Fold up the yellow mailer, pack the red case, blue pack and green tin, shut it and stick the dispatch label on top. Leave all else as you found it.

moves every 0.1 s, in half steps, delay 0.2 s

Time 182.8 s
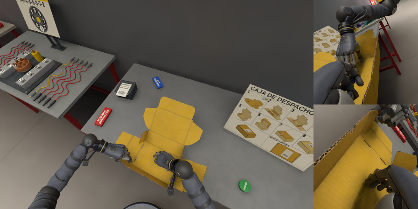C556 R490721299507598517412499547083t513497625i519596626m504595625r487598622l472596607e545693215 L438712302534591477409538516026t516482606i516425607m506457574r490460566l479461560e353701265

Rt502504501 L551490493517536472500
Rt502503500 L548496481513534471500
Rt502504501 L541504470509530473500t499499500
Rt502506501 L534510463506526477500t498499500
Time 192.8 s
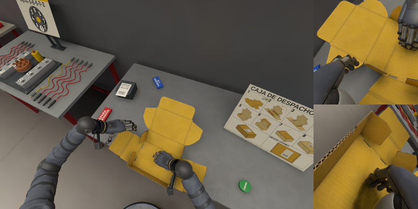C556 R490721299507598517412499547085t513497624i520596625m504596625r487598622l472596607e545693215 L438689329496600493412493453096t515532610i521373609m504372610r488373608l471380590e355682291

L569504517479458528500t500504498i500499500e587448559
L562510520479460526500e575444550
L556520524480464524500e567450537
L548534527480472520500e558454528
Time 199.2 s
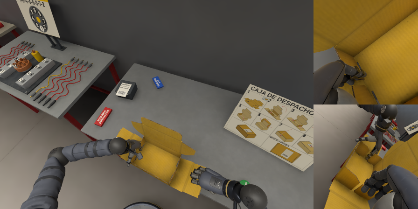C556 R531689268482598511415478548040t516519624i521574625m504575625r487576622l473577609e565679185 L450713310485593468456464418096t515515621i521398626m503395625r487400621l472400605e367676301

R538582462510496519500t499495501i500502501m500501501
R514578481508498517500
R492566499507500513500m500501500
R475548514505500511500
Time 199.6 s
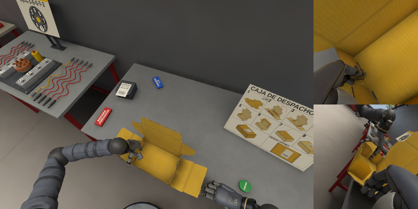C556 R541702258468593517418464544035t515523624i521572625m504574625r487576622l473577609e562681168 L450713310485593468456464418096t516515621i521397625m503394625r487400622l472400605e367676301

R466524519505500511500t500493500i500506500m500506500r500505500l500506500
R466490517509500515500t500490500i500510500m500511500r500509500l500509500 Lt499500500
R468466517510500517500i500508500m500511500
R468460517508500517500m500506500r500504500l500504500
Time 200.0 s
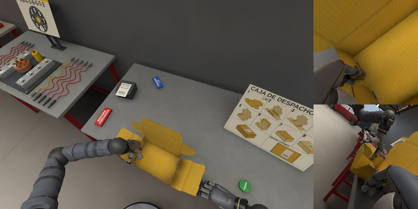C556 R536713260460589522422454542043t515518624i521576626m504576625r487577622l473578609e557688168 L450713310485593468456464418096t516515621i521397625m503394625r487400622l472400605e367676301

R464464521509500515500t500496500i500504500m500503500r500504500l500504500
R460468522509500513500m500502500
R455474524507500513500m500502500
R453478524505500511500
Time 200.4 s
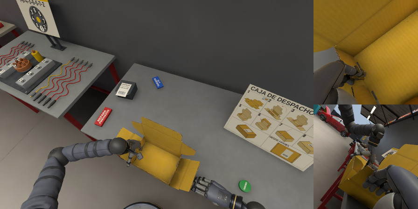C556 R528704265448581528429441538062t515509624i521585626m504586625r487586622l472588609e554692170 L450713310485593468456464418096t515516621i521397625m503394625r487400622l472400605e367676301

R453482526503500508500m500502500
R451486527503500506500
R449490527503500506500
R449492527
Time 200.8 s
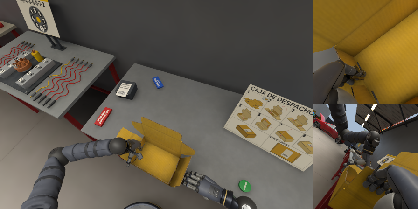C556 R517699270443576531433435536064t515507624i521586626m504587625r487587622l472589609e551695174 L450713310485593468456464418096t515516621i521397625m503394625r487400622l472400605e367676301

R458494522
R477498512
Rm500501500
hold
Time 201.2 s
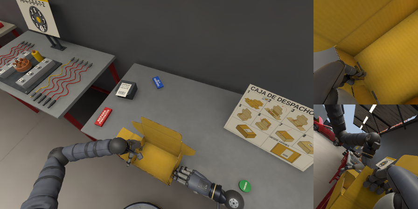C556 R508698275441574532435433535064t515507624i521586626m504587625r487587622l472589609e548699179 L450713310485593468456464418096t514516621i521397625m503394625r487400622l472400605e367676301

hold
Rm500500499
hold
R500500498
Rm500500501
hold
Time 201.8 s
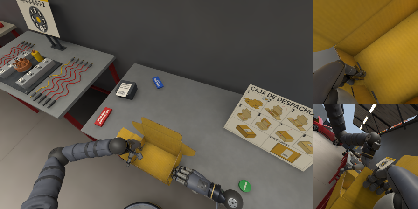C556 R507698276441574532435433535064t515507624i521586626m504587624r487587622l472589609e548699180 L450713310485593468456464418096t514516621i521397625m503394625r487400622l472400605e367676301

R498500500
Rm500499500
R498500500
R481500506500502500500
R461502512498504498500
R450508517497504494500
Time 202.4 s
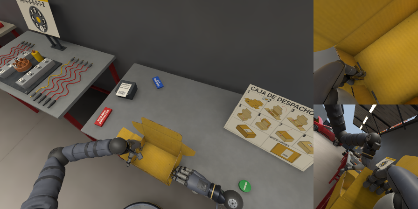C556 R507697275441574532435433535064t515507624i521586626m504587625r487587622l472589609e548699179 L450713310485593468456464418096t514516621i521397625m503394625r487400622l472400605e367676301

R451514523495502489500t500501500i500501500r500499500l500499500
R457522524490502481500m500499500
R462530522485500472500t500503500i500499500m500498500r500498500l500497500
R470532517479500464500t501506500i500497500r500497500
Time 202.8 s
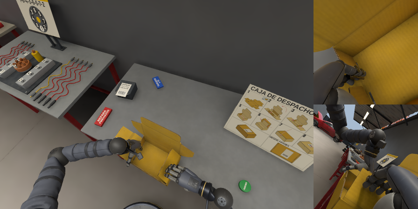C556 R498699279445577531433436538063t515507624i521585626m504586625r487587622l473589609e546700182 L450713310485593468456464418096t514516621i522397625m503394625r487400622l472400605e367676301

R479530512476500459500t501514499i500492499m500498500r500494500l500495500
R487526507476500457500t501523497i499487499m500494500
R491526505476500457500t502529494i499483498m500490499r500493500l500493500
R496524504476498459500t501516497i500489499m500493500
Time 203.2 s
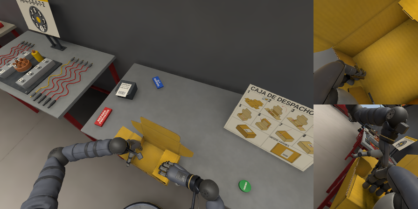C556 R493705282462590521422457545056t515512624i521583626m504583625r487584622l473586609e549697193 L450713310485593468456464418096t514516621i522397625m503394625r487400622l472400605e367676301

R498524504475496463500t501514497i500488498m500492499r500491500l500492500
R500526504475494471500t500512498i500487498m500493500r500492500l500493500
R502524504474490475500t500514497i500489498m500494499r500493500l500493500
R504522502474488477500t500516496i500492499m500495500r500495500l500495500
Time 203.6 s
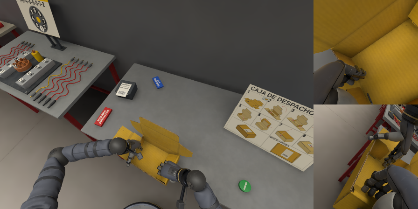C556 R493711282495600501413495548029t516529622i521571624m504573624r487575622l472577609e551691206 L450713310485593468456464417096t514516621i522396625m502394625r487400622l472400605e367676301

R504520502474486479500t500517495i500493499m500495499r500495500l500495500
R508522499476486482500t500518494i499491498m500495499r500496500l500496500
R510524497479488484500t500520493i499489498
R513526491483488486500t500521492 L504502500
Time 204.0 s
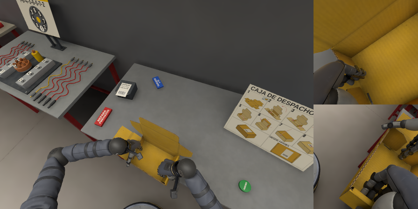C556 R494713282513598484410518540019t518532623i521566624m504567624r487567622l472569609e549686219 L450713310485594468456465417096t514516621i522396625m502394625r487400622l472400605e367676301

R511524489487488489500t500523491i500487497m500495499
R509522489491490491500
Rt500525490i500485496m500493499
Rt500526489
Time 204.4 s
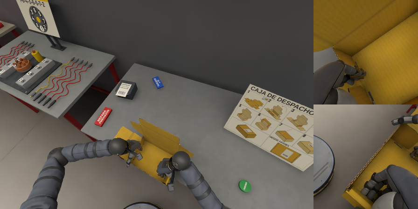C556 R495714281523594475410530531022t519531623i520568625m504568624r487565622l472566609e547684225 L450713309485594468456465417096t515516621i522397625m503395625r487400622l472400605e367676301

Rt500527488i501484495m501493498
hold
hold
R505520494
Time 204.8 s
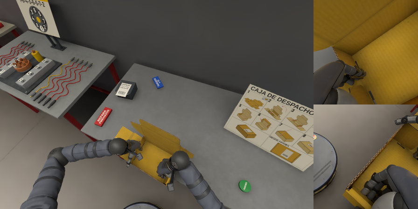C556 R495714281524594475410531529021t519531623i520568625m504568624r487564622l472566609e547683225 L450713309485594468456465417096t515516621i521397625m503395625r487400622l472401605e367677301

hold
hold
hold
hold
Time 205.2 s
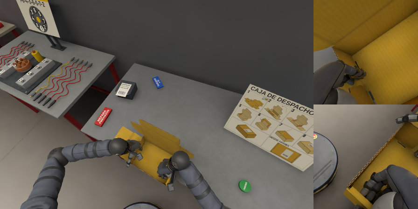C556 R495714281525593475410532529017t520533622i521566624m504565623r487564622l472566609e547683225 L450713309485594468456465417096t515516621i521397625m503395625r487400622l472400605e367676301

hold
hold
hold
hold
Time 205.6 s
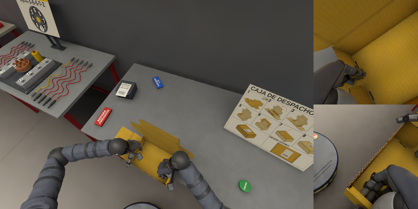C556 R495714281525593474410532529016t520534622i521565624m504565623r487564622l472566609e547683226 L450713309485594468456465417096t515516621i521397625m503395625r487400621l472400605e367676301

hold
hold
hold
R502514496499504508500
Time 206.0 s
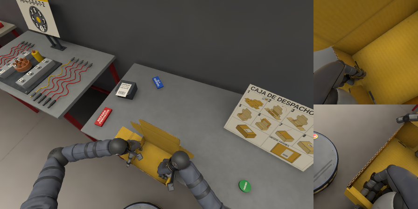C556 R496714281525593474410532529016t520534622i521565623m504564623r487564622l472566609e547683226 L450713309485594468456465417096t515516621i521397625m503395625r487400621l472400605e367676301

R504510496502508516500
R504506496504510519500t500526490i499484496m500494499r500497500l500497500
R502504498504510519500
R500500498504510519500i499484495m500493498r500497500l500497500
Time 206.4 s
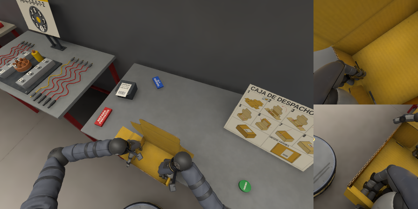C556 R496714281519595475409527532014t519535621i521564623m504564623r487564622l472566609e548685223 L450713310485594468456465417096t515516621i521397625m503395625r487400622l472400605e367676301

R500498500504508519500t501523490i499483494m500493498r500497500l500497500
R500498500505506513500i499482494r500497500l500497500
Rt502520491m500493498
R498500500500500502500t502521491i500482493r500498500l500498500
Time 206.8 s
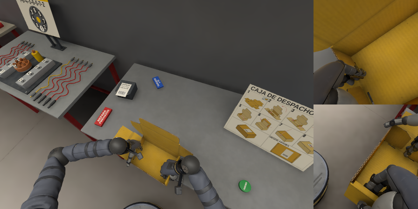C556 R496714280506597477409515540004t518542620i520562624m504561623r487561622l472563609e549687217 L450713310485593468456464418096t514516621i522397625m503395625r487400622l472400605e367676301

Rt503522490i501481492m500492497r500497500
hold
Rt503523489i499480492r501494498l501498500
hold
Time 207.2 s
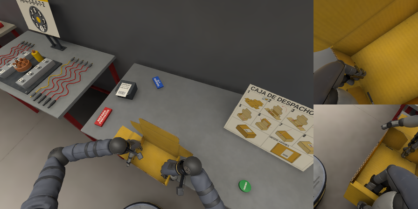C556 R496714280503597478409512541004t518541621i521561625m504560624r487559622l472560609e549688216 L450713310485593468456464418096t514516621i522396625m502395625r487400622l472400605e367676301

hold
R498504500493500507500t502521491i500484494m501494498r500496498 L500494500
R494508499488502515500t502516494i501487495m501495499r500497499 L500486500t501501500i499496499m502497499r500496499l500496498
R492510497486502517500t501512496i501489496m500497499r500499500 L500472500t501504498i499489495m502492496r500488496l500490494
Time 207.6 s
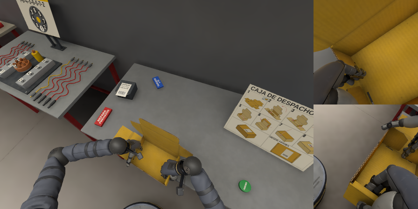C556 R496714280503597478409512540004t518541621i519560625m504559624r488557622l473558609e549688216 L450713310485593467456464418096t514516621i522396625m502394625r487400622l472400605e367676301

R494512495484502519500t500510497i500491497m500498500r500501500 L500458500t499507496i499488493r500486495l501490493
R496514496484504523500t499508497i500492497m500499500r500501500 L500442500500502500500i500489494m501492495r500487495
R500514498485506527500t499507498i500493498m500501501r500499500 L500434502500504498500t500497502i500502502m501504503r500501502l500505503
R502516496487508527500t499506498i500494498r500499500 L495440506502514496500t501489506i499513506m502511505r500510505l499512507
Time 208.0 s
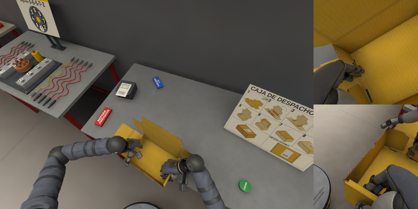C556 R494715280491595469409504541004t519539623i521559625m504558624r488556621l473558609e548689216 L450707310485593467456464418096t515520619i521388621m503388622r487389618l472392600e368675303

R502518496487508525500i500496499 L487452509503524492500i497516506m505511504r500512505
R500520498486504519500 L477466512504538484500t501486504i496513503m506512502r501511502l500510505
R498520498487502511500i500498500 L470476515502552478500t500488502i495509501m507512501r502513500l500511503
R498522498487500507500t500507498i500499500 L466484517502560476500i494514501m508512501r502512500l500510502
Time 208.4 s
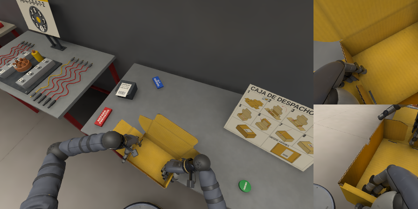C556 R494716279473589463411492545006t519537623i521557624m504559624r487556622l473558609e546692214 L449697310483594470450465421096t515515622i526393624m497393624r486393621l473401605e368670305

R498526498487500507500 L466488517503562474500t500497500i494513500m508512500r502512500l500513501
R498532498485500507500t497508498 L466490519503562474500t500491500i494513500m508511500r502512500l500505500
R500538498483502508500 L464492521501562474500t500489500i495513500m508512500r502512500l500504500
R500538496483504510500 L462496520498562476500t500490499i496514500m506511500r502506500l500503500
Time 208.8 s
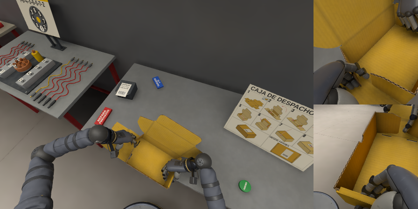C556 R494717280466584457412488546009t519533624i521556624m504559625r487557622l473558609e544693216 L441692314483597482416476451077t515502625i526409625m497411625r485411622l472417609e354665301

R500536496483504508500 L460498520498562478500t499490499m504505500r501505500
R499530492485504507500 L460500520500562478500t500490500i497505500m503505500r500503500
R499522490491506505500 L462498522502562478500t500495500i498503500
R499514492494506503500r500501500 L461498524504562480500t500496500
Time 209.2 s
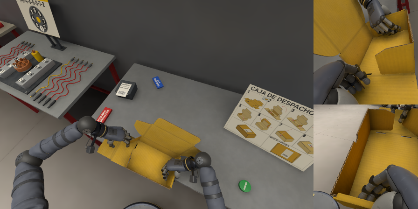C556 R494717280467583456411489544013t516529625i521556624m504559625r488556621l472557609e544692217 L434690318492599491401491494052t515489624i523422625m502422625r488422622l472422609e344662295

R497508492496504502500 L457498526504558482500i500502500r500501500
R497506492 L442502535500546480500t500494500i500504500m500502500
Rt500511497i500498500m500498500l501499500 L427510543496534480500t500491499i500506499m500503499
Rr500499500l501500500 L410518555492520479500t500501500i500499500m500499500
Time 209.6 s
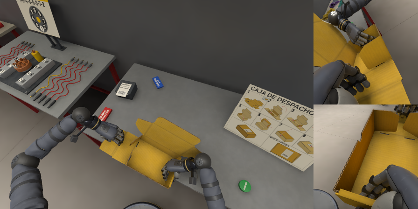C556 R494717280469585458411489545009t516533624i521556624m504559625r488558621l472558609e545693215 L425689323504600495408506538042t515482624i521425625m504425625r487424622l472423609e342662293

L406522559490508479500m500498500
Rr500499500 L438516538
L479508512498500498500
L502500500
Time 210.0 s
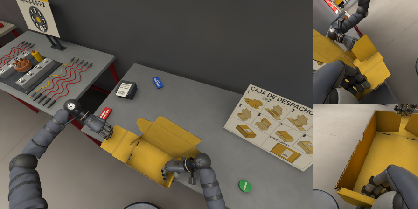C556 R494717280468585457411489545007t516535624i521556624m504558625r488559621l472558609e545693215 L410691332517598489417521552036t515478624i521427625m504426625r487425622l472423609e339662291

hold
hold
Lm500499501
L502500498
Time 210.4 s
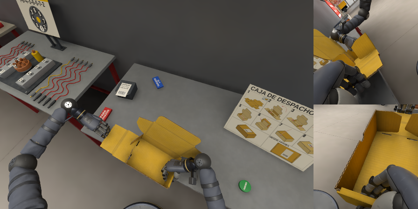C556 R494717280468585457412489545007t516535624i521556624m504558625r488559621l472558609e545693215 L405692335521597487418525551040t515481624i521425625m504426625r487425622l472423609e339662290

L504500496
hold
Lm500497501
hold
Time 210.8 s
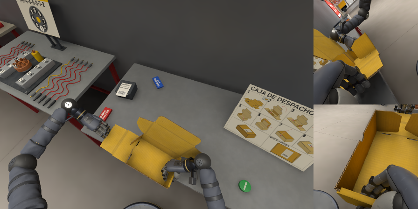C556 R494717280468585457412489546007t516535624i521556624m504558625r488559621l472558609e545693215 L405692335521597487418524551040t515481624i521425625m504427625r487425622l472423609e339662290

Lm500496501
R498506498t501509497
R496504498498500500500t501508497 Lm500495501
R494502499500498498500i500499499m500499499
R494500501502496498500t500508498 Lm500494501
R492498501502496498500
R492496503502496498500t500507498i499500500 Lm500494501
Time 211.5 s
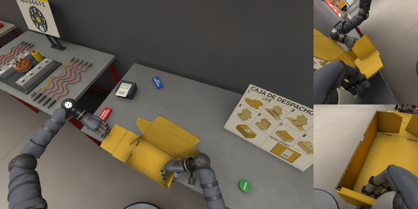C556 R493717280469585458411490545007t516534624i521555624m504558625r488558621l472558609e545693216 L406692335521597487418524551040t515481624i521425625m504428625r487425622l472423609e339662290

R492496503502496496500
R494496503504496496500t500507498i500499500 Lm500497500
R496498502504496496500t500505499i500497500 Lm500502499
R496496502504496496500i500496499 Lm500503499
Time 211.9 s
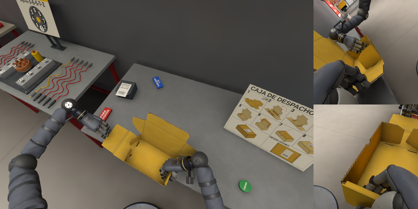C556 R492717280473587459409492541007t516536624i520557624m504557624r488558621l473558609e544692218 L406692335521597487418524551043t515481624i521425625m504422626r487425622l472423609e339662290

R496496502t499504499 Lm500503499
Ri500495498 Lm500502500
hold
hold
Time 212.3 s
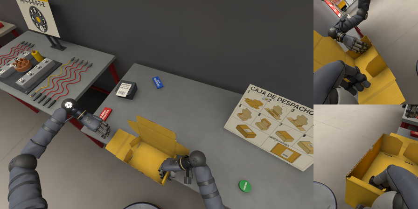C556 R491716281477589461408493538006t516536624i521558625m504557624r488558621l473558609e544691219 L406692335520597487418524551042t515481624i521425625m504424625r487425622l472423609e339662290

R496504496495504506500t499507498i500495498m500499500
R493508493493510511500
R495512493491508511500i500494498m500499500
R498516496489504507500t500508498
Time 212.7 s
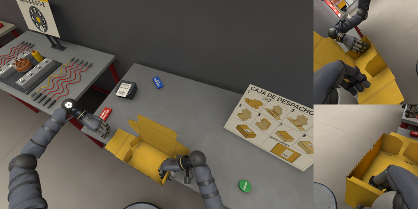C556 R491716281475588460409492540006t516536624i521557625m504557624r488558621l473558609e544692218 L406692335520597487418524551041t515481624i521425625m504425625r487425622l472423609e339662290

R502524498487502507500
R504530498483502508500
R504536498479502512500t502510497i500497499
R504540498477502512500
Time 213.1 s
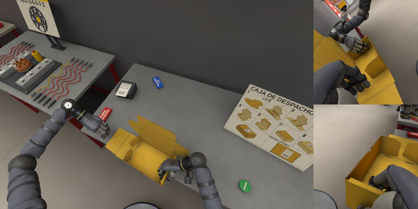C556 R489716280469586458410489543006t514535624i521556624m504556624r488558621l473558609e543693218 L405692335521597487418524551041t515481624i521425625m504425625r487425622l472423609e339662290

R506542497
Rt501510497
R507534495479502508500
R505526494481502506500
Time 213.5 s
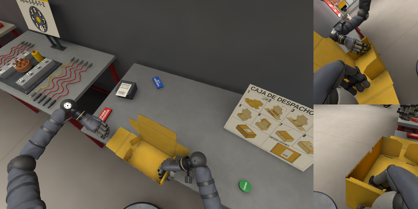C556 R489717281469585458410488542006t515536624i521557625m504556624r488558621l473558609e542693218 L405692334521597487418524552041t515481624i521425625m504425625r487425622l472423609e339662290

R505518494485502507500
R503512494489504505500
R503510494
hold
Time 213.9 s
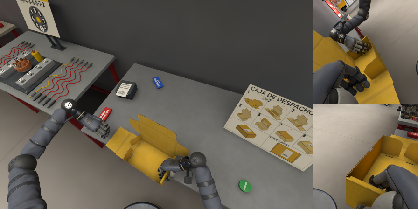C556 R489717281470586459410489542006t516537624i521558625m504557624r488558621l473558609e543693218 L406692335521597487418524551041t515481624i521425625m504425625r487425622l472423609e339662290

hold
hold
L539500468503502506500t500497500i500504500m500504500r500505500l500503500e492492495
L575500435507502511500t500489500i500511500m500512500r500512500l500511500
